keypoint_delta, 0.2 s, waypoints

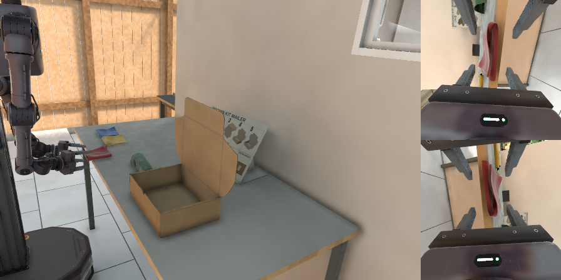R -598 659 1397, 60 17 78, 15 -98 10, 71. L -642 658 1470, 93 18 33, -15 98 -9, 71. Base. Camera 1461, 2 34 94, 100 -6 0

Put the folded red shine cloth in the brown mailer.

R508501508506492501500491498 L510501506504492502497491499 B500500500
